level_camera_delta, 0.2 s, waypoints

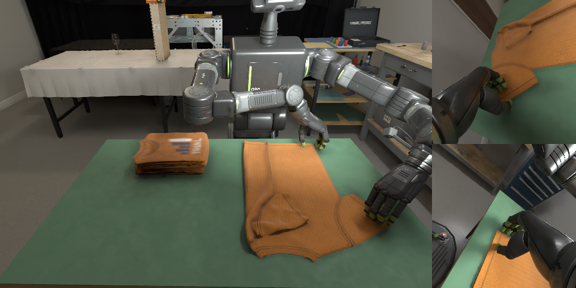R 340 495 825, 0 100 0, 100 0 -6, 31, tips 15 24 124, 21 70 125, 4 70 125, -13 71 122, -28 72 109. L 406 494 483, -6 100 -3, 89 7 46, 32, tips 15 -24 124, 21 -70 125, 4 -70 125, -12 -71 121, -28 -73 109. Base. Camera 510, -1 51 86, 100 2 0

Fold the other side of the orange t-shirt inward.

R498502500500500500494t501503500i500498500m500499500r500495500l500496500 L498503499500500500486t501486497i500507499m500504499r500506500l500506500
